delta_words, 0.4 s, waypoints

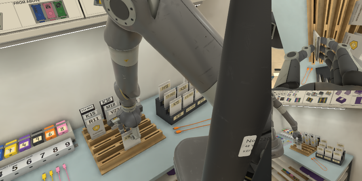R -91 601 588, -8 99 14, -51 -17 84, 12, tips 0 -19 175, 30 17 178, 0 17 178, -30 16 178. Camera 735, -6 53 85, 99 11 0

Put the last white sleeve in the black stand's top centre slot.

R right 0 tipaway 0 close 9t500503500i500497500m500495500r500495500
